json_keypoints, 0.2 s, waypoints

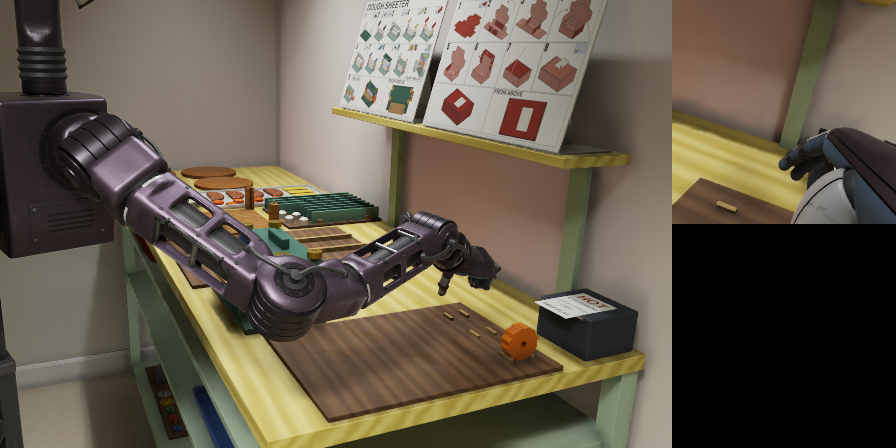R 609 -363 102, 34 40 -85, 91 -35 21, 70, tips 13 -2 104, 20 81 106, 5 81 105, -8 34 56, -18 33 50. Base. Camera -247 -1008 486, 63 73 -26, 76 -65 3
{"arm": {"points": [568.1, -411.5, 203.9, 568.1, -347.3, 93.0, 650.6, -378.6, 111.5], "thumb": [12.8, -1.8, 104.2], "index": [20.1, 80.8, 105.7], "middle": [4.7, 80.9, 104.7], "ring": [-8.2, 33.8, 55.7], "little": [-17.7, 33.3, 49.7]}, "base": [0.0, 0.0, 0.000]}

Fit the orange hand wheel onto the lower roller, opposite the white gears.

{"arm": {"points": [568.0, -411.3, 204.0, 568.0, -347.1, 93.1, 650.5, -378.4, 111.6], "thumb": [12.5, -2.2, 104.3], "middle": [4.7, 80.7, 104.7], "ring": [-8.3, 34.0, 55.3], "little": [-17.5, 33.3, 49.8]}, "base": [-7.3, -42.5, 0.018]}
